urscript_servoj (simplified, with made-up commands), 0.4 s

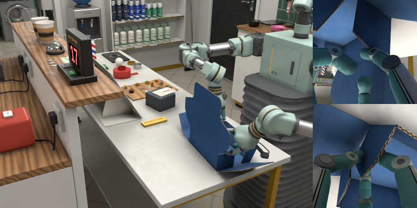R joints 85 24 -91 110 -127 97 155, 445 -28 835, 4 13 -99, 13 98 13, 0, tips 0 -9 144, 5 5 143, -6 5 143. L joints 61 51 -59 101 -109 75 80, 541 175 861, 24 -61 -76, 56 72 -41, 10, tips 0 0 147, 17 -10 108, -16 -10 108. Torso joints 284. Base. Camera 1259 971 1531, -43 -80 -42, -88 47 0
right: servoj([1.4903, 0.4104, -1.5908, 1.9233, -2.2149, 1.6973, 2.7025])
right: rq_move(255)
right: set_thumb([0.000, -0.009, 0.144])
right: set_index([0.005, 0.005, 0.143])
right: set_middle([-0.006, 0.005, 0.143])
left: servoj([1.0587, 0.8979, -1.0312, 1.7667, -1.9023, 1.3032, 1.3890])
left: rq_move(237)
left: set_thumb([0.000, 0.000, 0.147])
left: set_index([0.017, -0.010, 0.108])
left: set_middle([-0.016, -0.010, 0.108])
set_torso([0.284])
set_base([0.000, 0.000, 0.0000])

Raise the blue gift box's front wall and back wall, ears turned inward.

right: servoj([1.4439, 0.4016, -1.5871, 1.7786, -2.1313, 1.6702, 2.5746])
right: rq_move(250)
right: set_thumb([0.000, 0.005, 0.136])
right: set_index([-0.010, -0.006, 0.132])
right: set_middle([0.009, -0.006, 0.131])
left: servoj([1.0525, 0.8949, -1.0338, 1.7592, -1.9019, 1.2993, 1.3837])
left: rq_move(227)
left: set_thumb([0.000, 0.009, 0.150])
set_base([0.000, 0.000, 0.0004])
